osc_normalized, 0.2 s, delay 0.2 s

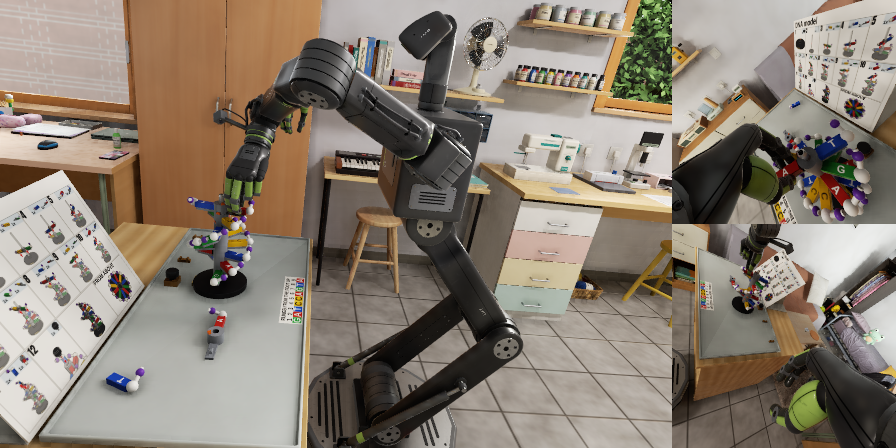R 359 -335 307, 0 0 -100, 71 70 0, 32, tips 15 23 124, 24 70 126, 6 70 125, -10 40 66, -21 39 60. L 456 176 215, 5 -1 -100, -20 -98 0, 11, tips 15 -32 124, 24 -57 126, 7 -57 125, -10 -43 56, -22 -42 51. Base. Camera 322 1056 547, -9 -92 -37, -99 5 11

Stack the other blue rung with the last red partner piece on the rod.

[-0.002, 0.003, 0.002, 0.000, 0.000, 0.000, 0.34, 0.000, 0.000, 0.000, 0.000, 0.000, 0.000, 0.000, 0.000, 0.000, 0.000, 0.000, 0.000, 0.000, 0.000, 0.000, -0.004, 0.009, -0.007, -0.012, 0.000, -0.048, 1.00, 0.000, 0.000, 0.000, 0.000, 0.000, 0.000, 0.000, 0.000, 0.000, 0.000, 0.000, 0.000, 0.000, 0.000, 0.000, 0.000, 0.000, 0.000]
